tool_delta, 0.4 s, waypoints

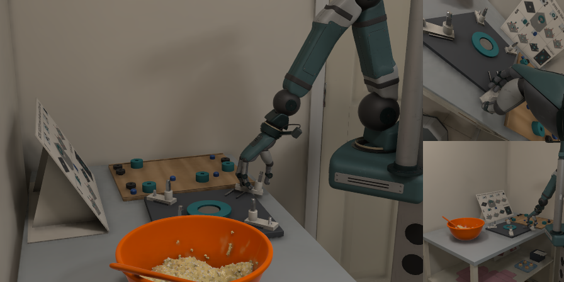R 129 556 1470, 14 99 3, -97 15 -21, 35, tips 15 21 124, 24 72 125, 6 72 125. Base. Camera 606, 0 28 96, 100 0 0

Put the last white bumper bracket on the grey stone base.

R491501505500500502495t500505500i500498500m500498500 B500500500
